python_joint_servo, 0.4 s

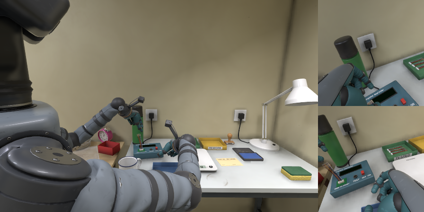R joints 61 8 -57 54 -96 47 -159, 557 114 93, -30 68 -67, 94 35 -6, 14, tips 17 26 107, 17 68 108, 6 43 74, -10 40 66, -21 39 60. L joints 42 34 -18 105 14 -94 70, 565 272 181, 38 -17 -91, -67 -73 -14, 17, tips 15 -24 124, 15 -69 125, 6 -43 74, -10 -40 66, -21 -39 59. Torso joints 641. Camera 54 -381 471, 69 70 -20, 71 -70 0
right.servo_j([1.062, 0.134, -0.993, 0.940, -1.671, 0.824, -2.772])
right.gripper.move(0.014)
right.move_thumb(0.017, 0.026, 0.107)
right.move_index(0.017, 0.068, 0.108)
right.move_middle(0.006, 0.043, 0.074)
right.move_ring(-0.010, 0.040, 0.066)
right.move_little(-0.021, 0.039, 0.060)
left.servo_j([0.729, 0.594, -0.322, 1.837, 0.236, -1.641, 1.217])
left.gripper.move(0.017)
left.move_thumb(0.015, -0.024, 0.124)
left.move_index(0.015, -0.069, 0.125)
left.move_middle(0.006, -0.043, 0.074)
left.move_ring(-0.010, -0.040, 0.066)
left.move_little(-0.021, -0.039, 0.059)
torso.move(0.641)

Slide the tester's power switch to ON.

right.servo_j([1.062, 0.134, -0.993, 0.941, -1.671, 0.825, -2.772])
right.gripper.move(0.015)
right.move_ring(-0.010, 0.040, 0.065)
left.servo_j([0.768, 0.620, -0.414, 1.754, 0.292, -1.507, 0.988])
left.move_ring(-0.010, -0.041, 0.066)
